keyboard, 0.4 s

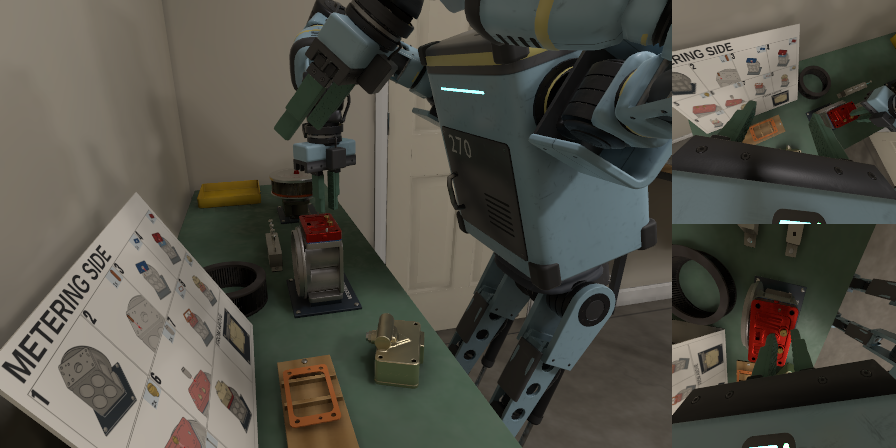R -24 249 786, 0 100 0, 80 0 60, 20. L -38 59 507, -60 76 24, 36 0 93, 75. Base. Camera 1276, -1 35 94, 100 3 0

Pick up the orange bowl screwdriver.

R> a18 r28 w72 i2 e3 z25
